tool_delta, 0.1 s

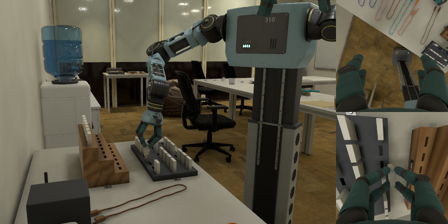R -82 361 1127, -22 97 -7, -92 -23 -32, 6, tips 19 -11 130, 19 12 131, -19 12 130, -19 -10 131. L 280 -93 698, 0 100 0, -77 0 64, 112, tips 19 66 131, 19 -66 131, -19 -66 131, -19 66 131. Base. Camera 468, 0 20 98, 100 -1 0

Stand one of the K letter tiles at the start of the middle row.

R471546479502500500494t500512494i500479489m500480490r500521489 L500500500 B500500500
